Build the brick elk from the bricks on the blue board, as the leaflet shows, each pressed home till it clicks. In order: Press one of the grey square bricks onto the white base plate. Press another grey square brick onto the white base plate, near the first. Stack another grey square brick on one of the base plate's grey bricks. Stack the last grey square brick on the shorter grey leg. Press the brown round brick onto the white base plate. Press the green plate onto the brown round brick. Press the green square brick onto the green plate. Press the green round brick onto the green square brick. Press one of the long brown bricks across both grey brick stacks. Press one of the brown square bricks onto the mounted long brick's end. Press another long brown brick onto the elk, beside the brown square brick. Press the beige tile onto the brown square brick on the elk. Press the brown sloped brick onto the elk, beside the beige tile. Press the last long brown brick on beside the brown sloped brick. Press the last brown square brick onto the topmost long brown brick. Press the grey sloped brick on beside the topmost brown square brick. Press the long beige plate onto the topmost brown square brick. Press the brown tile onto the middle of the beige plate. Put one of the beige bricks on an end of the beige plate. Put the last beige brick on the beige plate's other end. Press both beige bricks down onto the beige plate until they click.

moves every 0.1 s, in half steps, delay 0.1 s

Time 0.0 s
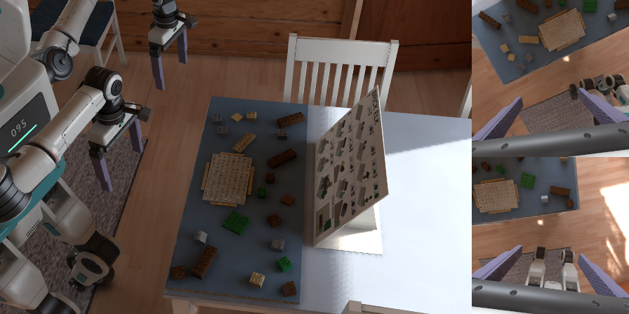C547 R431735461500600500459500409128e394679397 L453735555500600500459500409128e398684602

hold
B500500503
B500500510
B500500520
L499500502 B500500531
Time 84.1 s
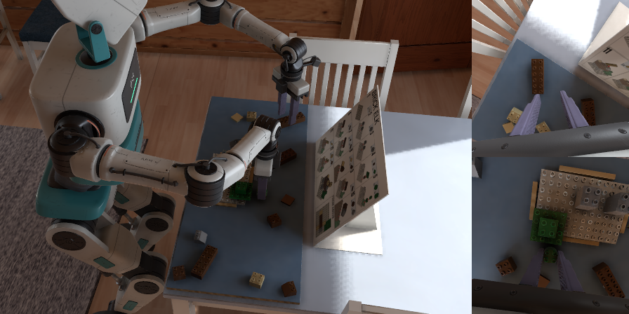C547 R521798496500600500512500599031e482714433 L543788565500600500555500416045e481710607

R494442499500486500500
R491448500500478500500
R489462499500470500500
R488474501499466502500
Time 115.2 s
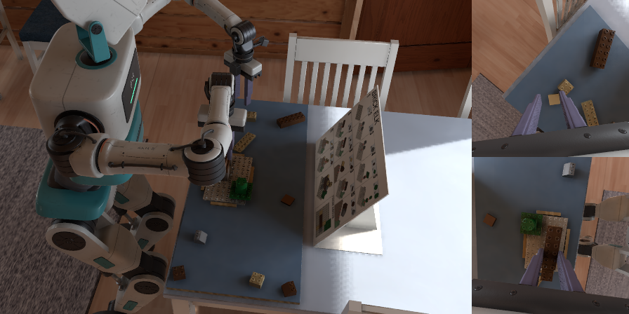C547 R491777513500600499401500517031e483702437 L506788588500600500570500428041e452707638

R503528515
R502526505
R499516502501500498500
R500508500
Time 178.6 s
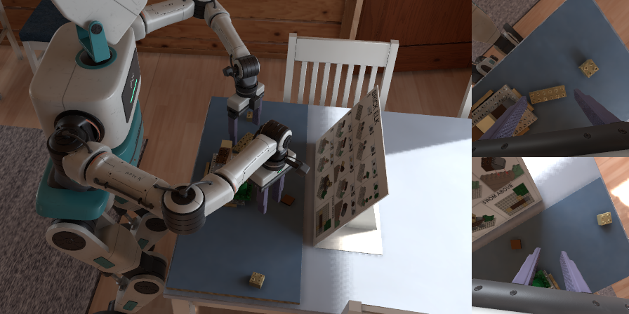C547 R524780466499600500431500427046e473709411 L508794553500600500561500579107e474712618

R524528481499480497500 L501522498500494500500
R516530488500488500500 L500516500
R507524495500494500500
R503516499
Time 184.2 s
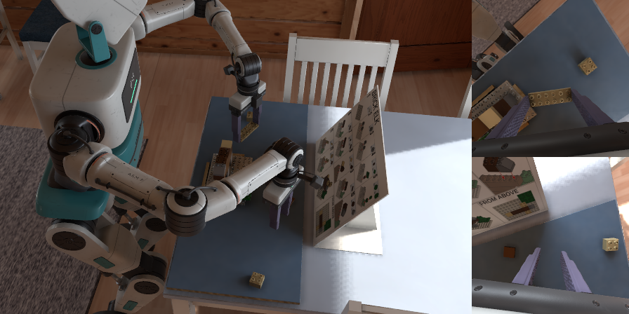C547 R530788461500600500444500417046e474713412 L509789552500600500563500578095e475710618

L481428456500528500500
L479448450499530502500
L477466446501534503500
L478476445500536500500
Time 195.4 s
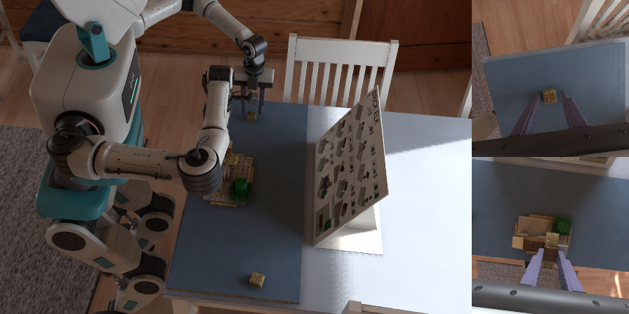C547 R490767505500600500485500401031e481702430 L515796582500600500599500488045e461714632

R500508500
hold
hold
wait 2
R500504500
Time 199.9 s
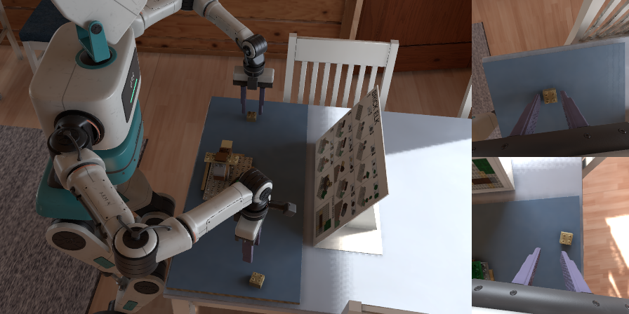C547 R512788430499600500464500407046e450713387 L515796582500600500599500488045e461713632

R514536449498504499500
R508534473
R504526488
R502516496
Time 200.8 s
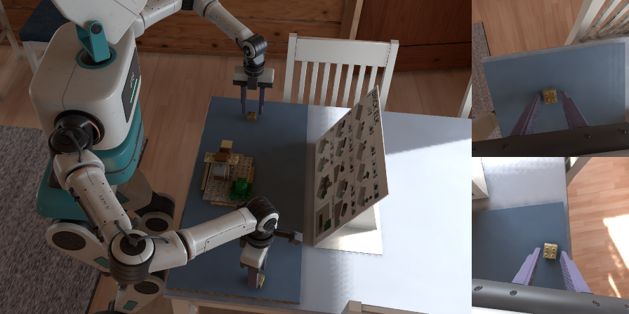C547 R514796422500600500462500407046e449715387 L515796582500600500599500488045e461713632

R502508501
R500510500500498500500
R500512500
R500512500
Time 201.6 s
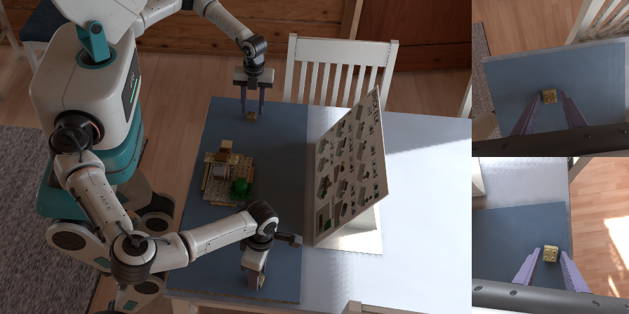C547 R514800422500600500464500407046e450717387 L515796582500600500599500488045e461713632

hold
R500502500
R500500500500500500460
R500500500500500500460
R502500501501500498460
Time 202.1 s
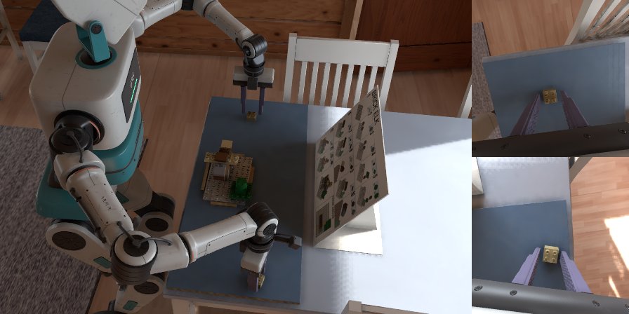C547 R514801422500600500464500407046e450717387 L515796582500600500599500488045e461713632

R500500500501500498462
R500500500500500500500
hold
hold
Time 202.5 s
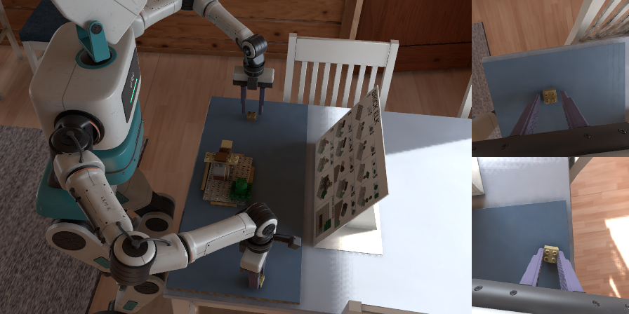C547 R514801422500600500464500407031e450717387 L515796582500600500599500488045e461713632

hold
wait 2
R500484500
R499468506500502500500e497480496
R495458522500512500500
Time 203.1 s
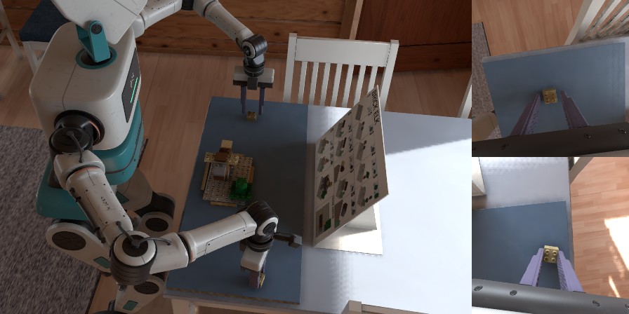C547 R514799423500600500463500407031e449717387 L515796582500600500599500488045e461713632

R491458541499520502500
R488460560500528500500
R486464572500534500500
R485466578502536501500
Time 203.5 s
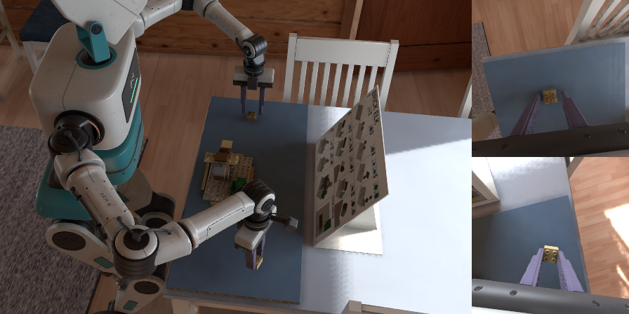C547 R512790433501600499448500415031e451713388 L515796582500600500599500488045e461713632

R485466578502536501500
R486466576502538501500
R486466576500538500500
R485468578500538500500
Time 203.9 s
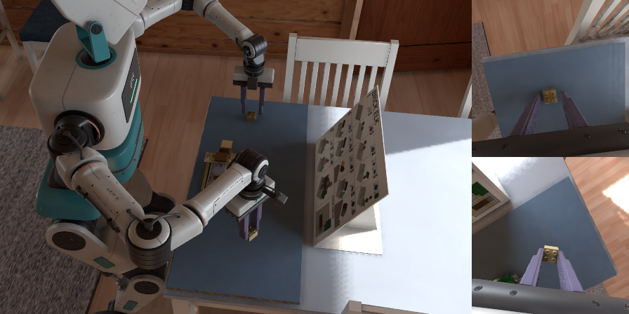C547 R509782450500600500426500432031e458711393 L515796582500600500599500488045e461713632

R485468578502536501500
R486466576502536501500e536480538 Le500502500
R484466576500538500500
R483466577500538500500
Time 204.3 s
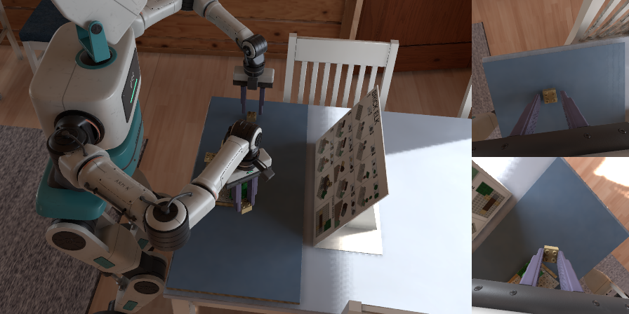C547 R505775467500600500411500455031e466708401 L515796582500600500599500488045e461713632

R485466578502536501500
R486466576502536501500
R486466576500538500500
R486470576500538500500
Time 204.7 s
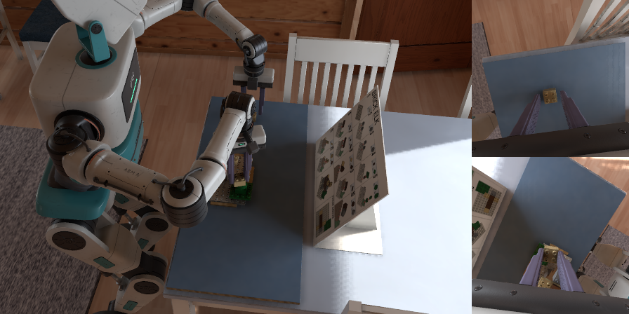C547 R502767483500600500402500482031e474704412 L515796582500600500599500488045e461713632

R485472574501536498500
R487478566503532499500
R490488556502526501500
R492506539500518500500
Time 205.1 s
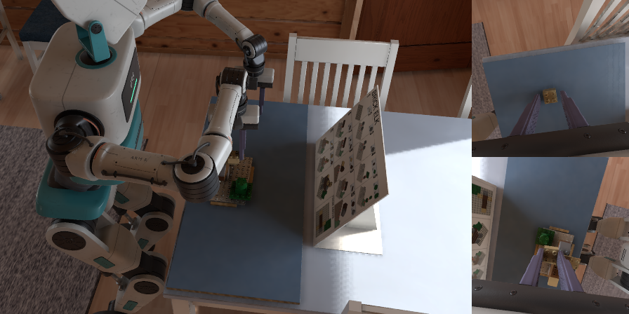C547 R499762499500600500400500507031e480701425 L515796582500600500599500488045e461713632

R497520523500512500500
R499522511
R500516504
R499508502501500498500
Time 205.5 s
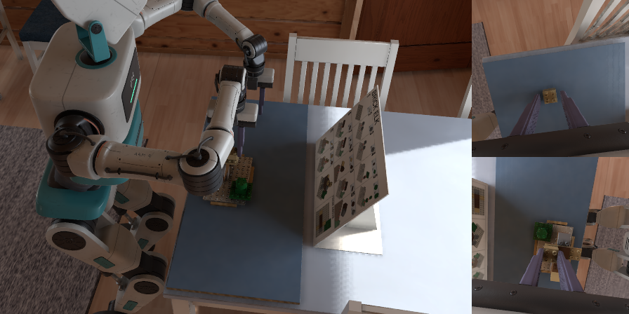C547 R498766503500600500401500515031e482702431 L515796582500600500599500488045e461713632

hold
hold
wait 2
R502502501
R502506501
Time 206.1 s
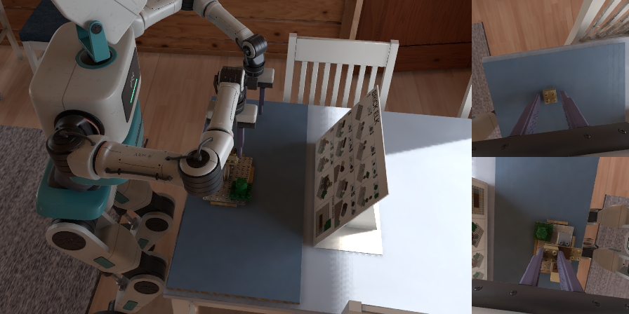C547 R498766504501600500401501515031e481702430 L515796582500600500599500488045e461713632

R502508501
R500508500
hold
hold
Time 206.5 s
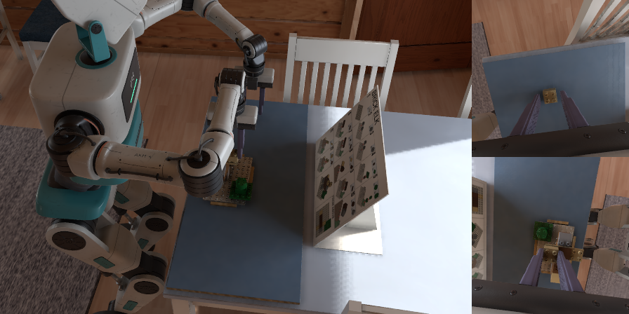C547 R498768504500600500401500515031e482703430 L515796582500600500599500488045e461713632

R500502500
hold
R500502500
R500502500
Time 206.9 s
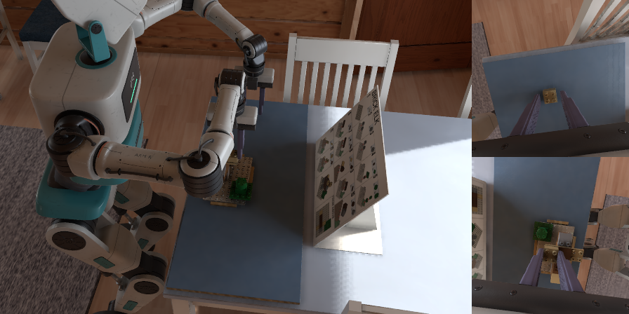C547 R498768504500600500401501515031e482703430 L515796582500600500599500488045e461713632

hold
R500504500
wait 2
R500502500e499490502
R500500500500500500515e499490502
hold
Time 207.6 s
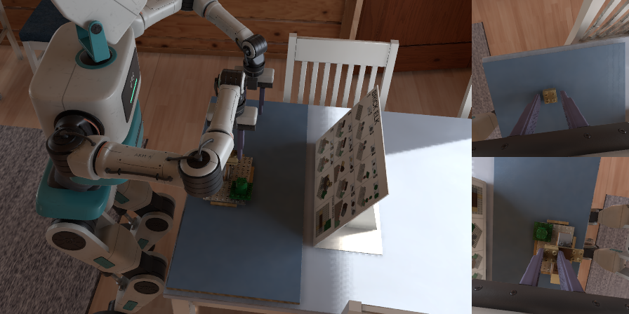C547 R498768504501600500401501515031e481702430 L515796582500600500599500488045e461713632

hold
hold
hold
hold
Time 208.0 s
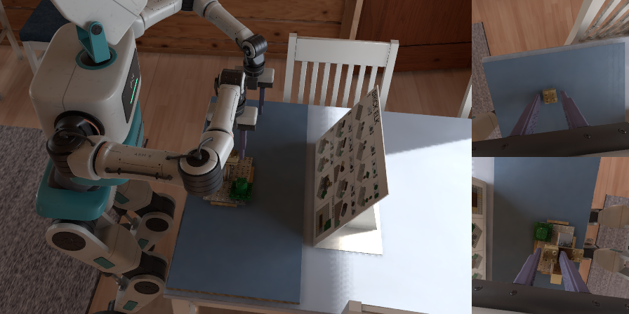C547 R498768504501600500401501515046e481702430 L515796582500600500599500488045e461713632

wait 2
R500486500
R499470497500502500500
R499464488500508500500
R499468481500516500500
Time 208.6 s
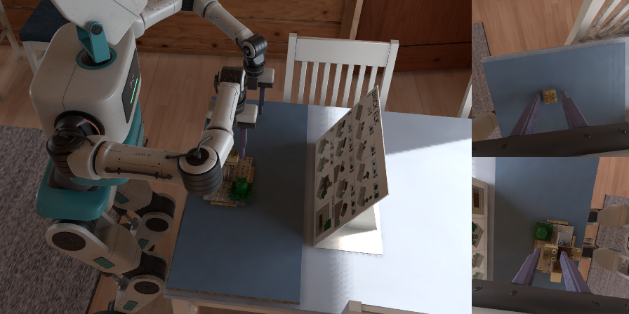C547 R498764503501600500401501516046e481699430 L515796582500600500599500488045e461713632

R497480471500524500500
R498490462500530500500
R496496457499534502500
R494496456499536502500
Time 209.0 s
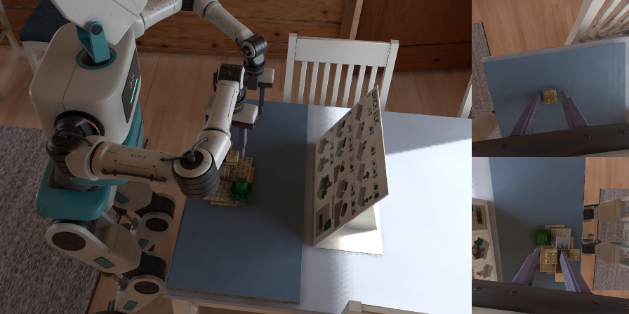C547 R498760497501600500405501532046e479698425 L515796582500600500599500488045e461713632

R494496456500536500500
R497496455500536500500
R497498455500536500500
R497498455500536500500
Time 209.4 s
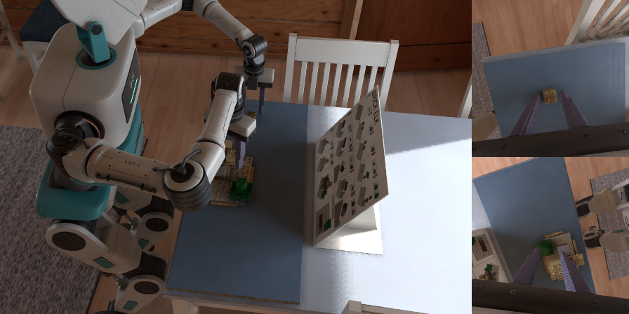C547 R497759486500600500419500559046e474698414 L515796582500600500599500488045e461713632

R496496457500536500500
R496496457499534502500
R495498454499534502500
R495498454500536500500
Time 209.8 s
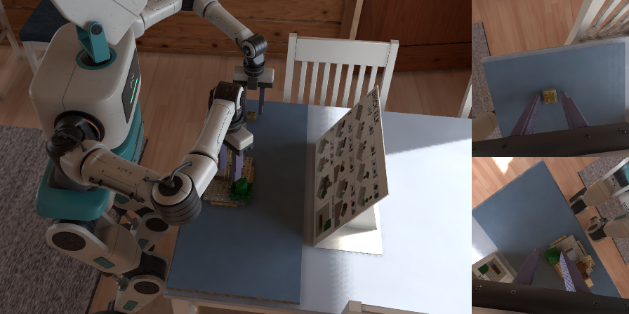C547 R496759477500600500438500579046e468698406 L515796582500600500599500488045e461713632

R496496457500536500500
R496496457498536499500
R496498457497536501500
R497496455499536502500
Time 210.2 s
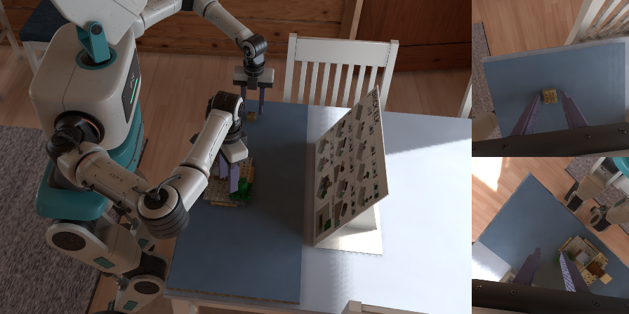C547 R495758467501600500462501593046e463698399 L515796582500600500599500488045e461713632

R497496455500536500500
R495496454500536500500
R494496456500534500500
R496498457500534500500e469496477
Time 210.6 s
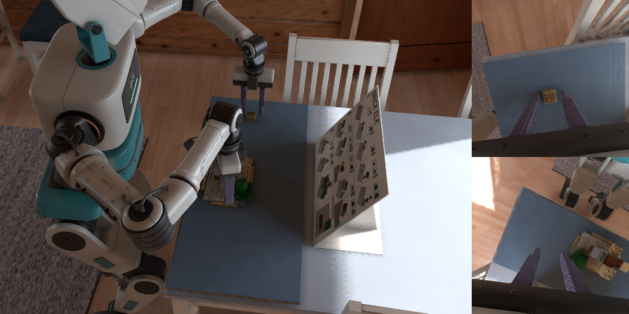C547 R494757458500600500486500599046e457699394 L515796582500600500599500488045e461713632

R498502462500530500500
R498506470500526500500
R499516477497518501500
R499522486497512501500
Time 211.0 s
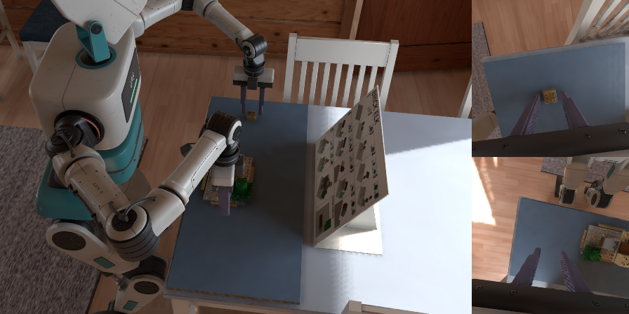C547 R494758450500600500511500599046e451699388 L515796582500600500599500488045e461713632

R499522493500506500500
R500514496
R498506499500500500500
R499502502
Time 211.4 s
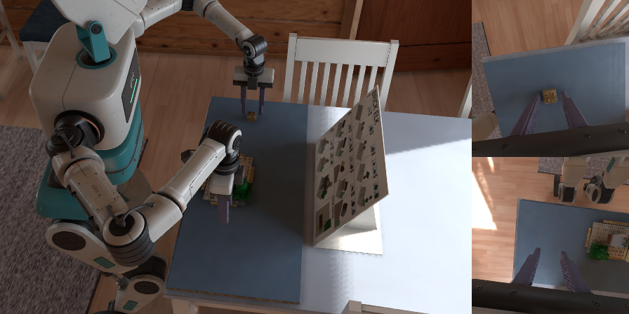C547 R494762448500600500514500599046e450701387 L515796582500600500599500488045e461713632

hold
hold
hold
L499504497500498500500
L498508495500496500500
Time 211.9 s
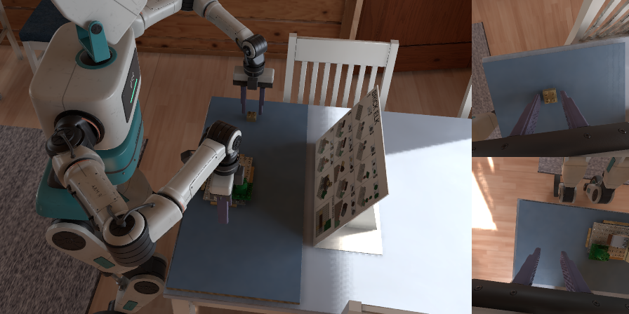C547 R493762448500600499515501599046e450701387 L515796582500600500599500488045e461713632

L497510496
L498510499
L500512500
L500512500
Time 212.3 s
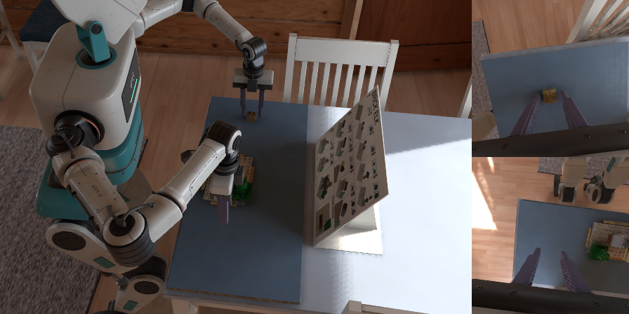C547 R493762448500600499515501599046e450701388 L515798581500600500599500489045e461714631

L500512500
L500512500
L500508500
L500504500
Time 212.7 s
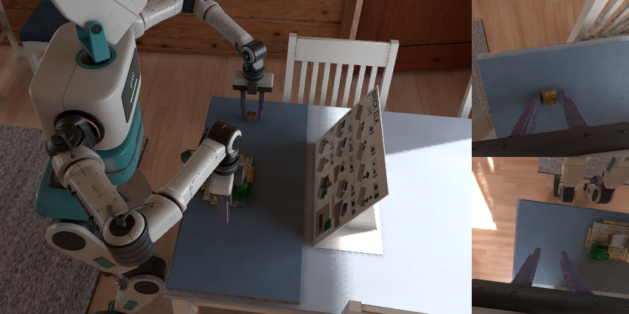C547 R493762448500600499515501599046e450701388 L515800581500600500599500489045e462715631

L500502500500500500460
L500500500500500500460
L502500501500500500460
hold
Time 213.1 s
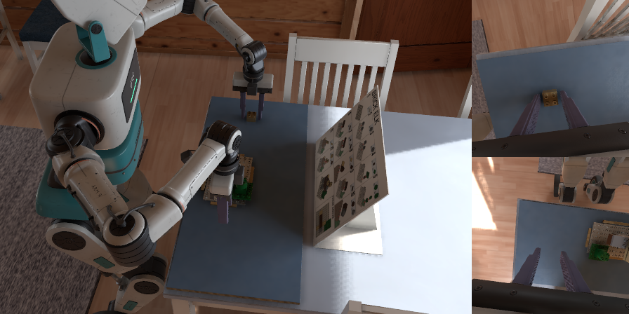C547 R493762448500600499515501599046e450701388 L515801581500600500599500489045e462715631

L500500500500500500490
L500500500500500500490
L500500500500500500490
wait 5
L499484497
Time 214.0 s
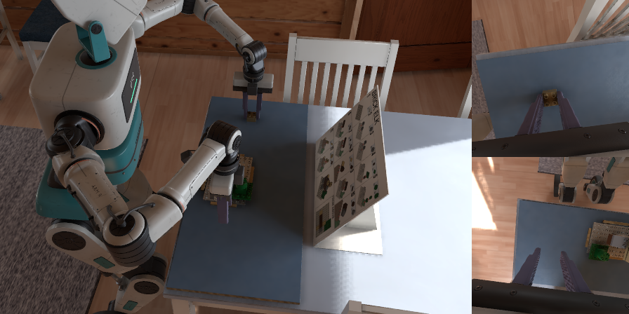C547 R493762448500600499515501599046e450701388 L515801581500600500599500489030e462715631

L497468494
L488456475
L479454455
Re500502500 L471452432e522478480
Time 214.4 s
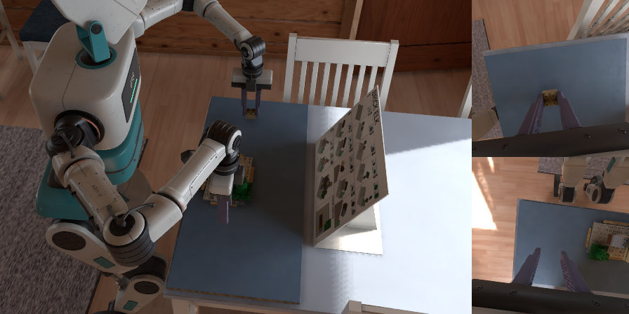C547 R493762448500600499515501599046e450701388 L513794578500600500599500490030e462713631

L463456416500502500500
L460456410
L460456410499502502500
L460458410499502502500
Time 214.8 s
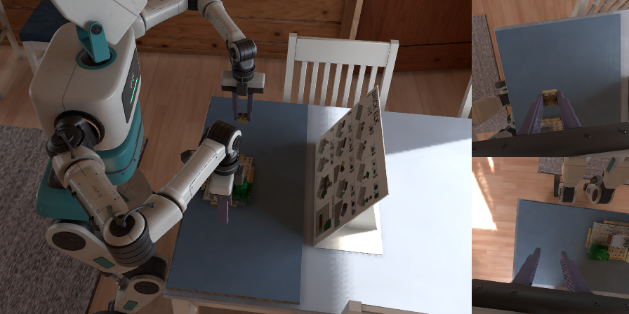C547 R493762448500600499515501599046e450701388 L506784560501600500599499489030e468709626

L460456410
L458456409
L461456408500502500500e540472435
L460458410e537468427
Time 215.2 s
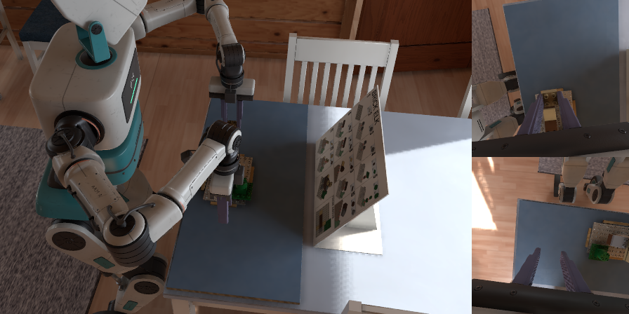C547 R493762448500600499515501599046e450701388 L496773537500600501599500487030e479704610

L460458410499502502500
L460458410
L464460412
L466472420498502499500
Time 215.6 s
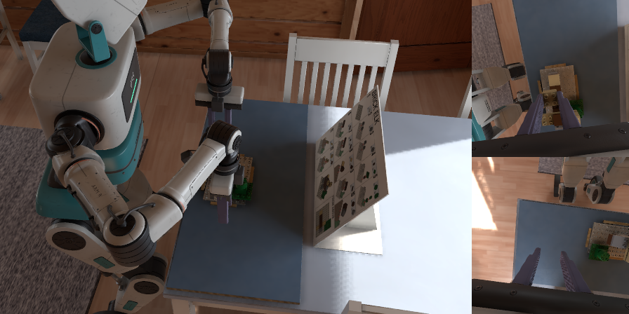C547 R493762448500600499515501599046e450701388 L488765520500600501599500486030e484699597

L470486434
L479504455
L489518474
L495522488
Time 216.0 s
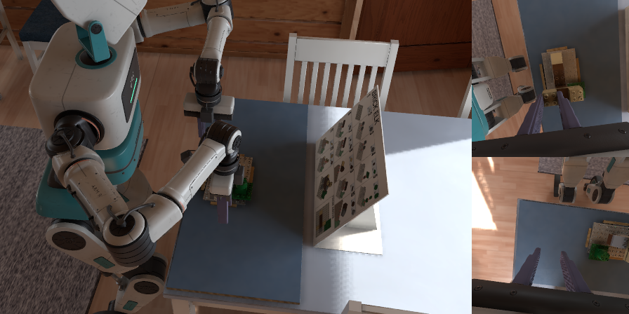C547 R493762448500600499515501599046e450701388 L483763507500600500599500486030e487696583

L498516495
hold
L500502500
hold
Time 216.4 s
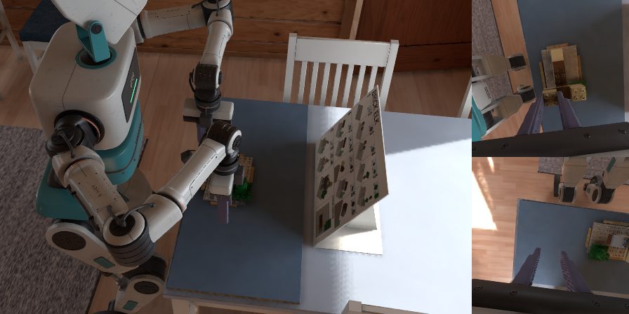C547 R493762448500600499515501599046e450701388 L482766506500600500599500486030e488698581

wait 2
L500502500
L501506498
L501508498
L500508500
L500506500
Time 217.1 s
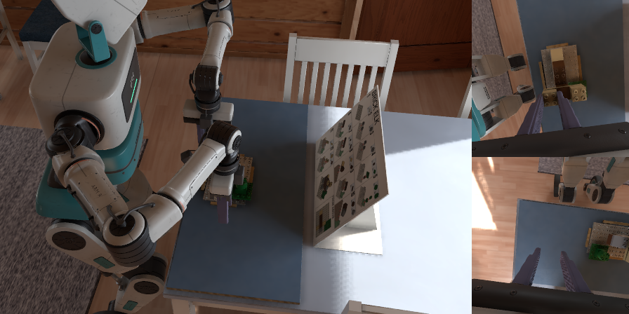C547 R493762448500600499515501599046e450701387 L482767506500600500599500486030e488699581

hold
hold
hold
L500502500
L500504500
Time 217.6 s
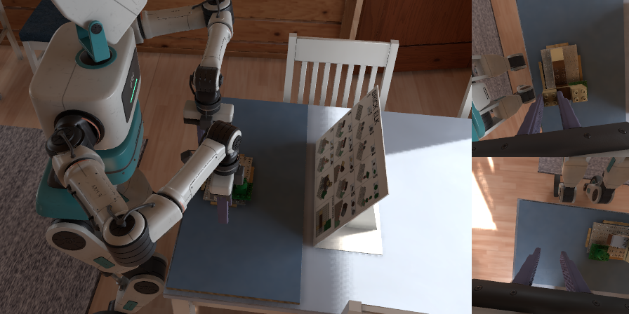C547 R493762448500600499515501599046e450701387 L482768506500600500599500486030e488699581

L500504500
hold
hold
hold
L500502500500500500515
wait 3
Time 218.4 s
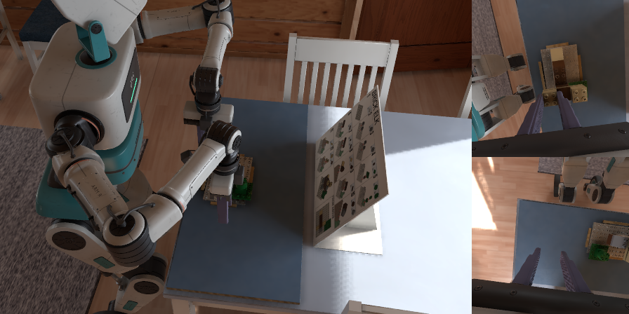C547 R493762448500600499515501599046e450701388 L482768506500600500599500485031e488699581

hold
L500498500
hold
hold
hold
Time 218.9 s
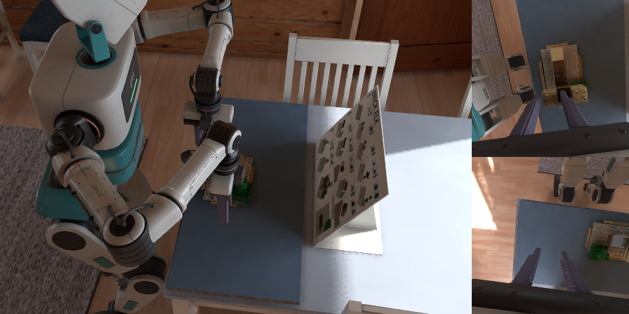C547 R493762448500600499515501599046e450701388 L482768506500600500599500485045e488700581

L500488500
L500476500500500500509
L503470499
L507468499
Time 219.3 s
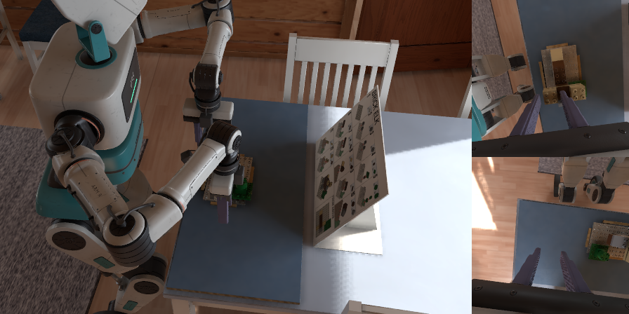C547 R493762448500600499515501599046e450701388 L482764506500600500599500485045e488697581

L520478497
L531492494
L532502495
L527506496
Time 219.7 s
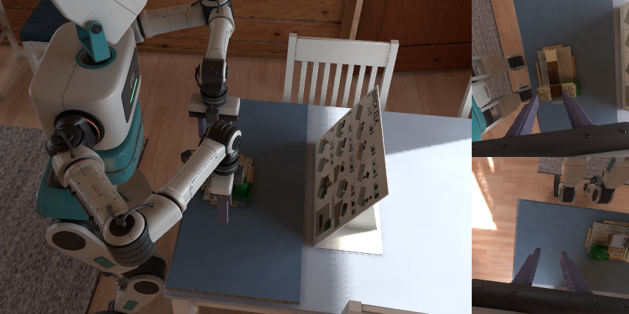C547 R493762448500600499515501599046e450701388 L487761505500600500599500485054e487696580

L514508499
L505508498
L501506498
hold
